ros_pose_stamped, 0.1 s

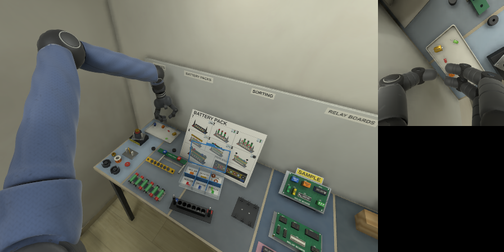R 597 -937 127, -8 -13 -99, 46 87 -15, 13, tips 0 -19 159, 15 17 160, -15 17 160. Base. Camera -146 -382 845, 53 -54 -65, -71 -70 1
pose: {position: {x: 0.5968, y: -0.9372, z: 0.1271}, orientation: {x: -0.240, y: -0.968, z: 0.072, w: 0.024}}
gripper: {position: 0.0134}
thumb: {thumb_x: 0.0000, thumb_y: -0.0188, thumb_z: 0.1586}
index: {index_x: 0.0152, index_y: 0.0171, index_z: 0.1596}
middle: {middle_x: -0.0152, middle_y: 0.0171, middle_z: 0.1604}
base: {forward: 0.0000, left: 0.0000, turn_left: 0.000}

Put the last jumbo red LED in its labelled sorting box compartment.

pose: {position: {x: 0.5968, y: -0.9385, z: 0.1152}, orientation: {x: -0.241, y: -0.968, z: 0.075, w: 0.019}}
gripper: {position: 0.0148}
thumb: {thumb_x: 0.0000, thumb_y: -0.0190, thumb_z: 0.1587}
index: {index_x: 0.0152, index_y: 0.0181, index_z: 0.1606}
middle: {middle_x: -0.0152, middle_y: 0.0172, middle_z: 0.1604}
base: {forward: 0.0000, left: 0.0000, turn_left: -0.001}
